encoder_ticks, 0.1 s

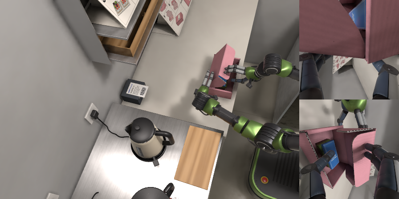R joints -9 -9 128 -2 -95 5, 539 -163 157, 89 5 -45, 45 2 89, 73, tips 0 -45 145, 12 45 146, -12 45 147. L joints -17 31 58 32 -69 -83, 656 -140 97, 6 -96 -26, 21 27 -94, 88, tips 0 53 146, 12 -52 146, -12 -52 146. Torso joints 624. Base. Camera 471 605 1386, 30 -36 -88, -91 -38 -16
1940,1940,3506,2020,962,2110,73,0,-45,145,12,45,146,-12,45,147,1858,2405,2703,2408,1262,1099,88,0,53,146,12,-52,146,-12,-52,146,624,0,0,2048

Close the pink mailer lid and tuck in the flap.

1941,1940,3502,2032,854,2112,66,0,-45,145,12,39,146,-12,38,147,1851,2374,2740,2409,1330,998,88,0,53,145,12,-51,146,-12,-52,146,624,0,0,2048
